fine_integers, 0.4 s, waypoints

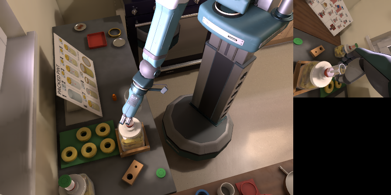R 636 22 1022, 10 -25 -96, 93 37 0, 29, tips 12 23 124, 24 68 126, 6 67 125. Base. Camera 868 432 1828, -36 -44 -82, -76 65 -2
63589,2247,102183,16324,24050,-2170,2930,1244,2300,12441,2416,6754,12560,577,6705,12473,0,0,0

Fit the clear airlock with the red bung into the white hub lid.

63690,2135,100933,16334,24040,-2193,1404,1414,3463,12233,2326,6176,12436,569,6206,12300,-1,0,5
